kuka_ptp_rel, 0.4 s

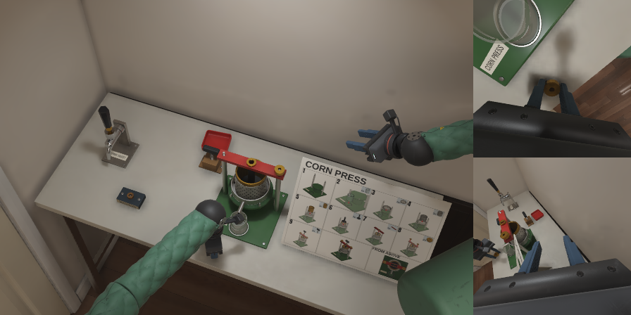R joints 101 51 -128 123 10 -34 -89, 753 -141 1137, 69 45 -57, 54 -84 -1, 44. L joints 40 51 -69 102 56 -77 134, 661 299 836, 0 0 -100, -100 8 0, 29. Torso joints 903. Base. Camera -145 404 2482, 56 -12 -82, -23 -97 -1

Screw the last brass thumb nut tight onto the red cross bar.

L: PTP_REL {A1 2.07, A2 0.65, A3 0.01, A4 1.76, A5 1.62, A6 -1.94, A7 0.67}
L: GRIP(16.3)
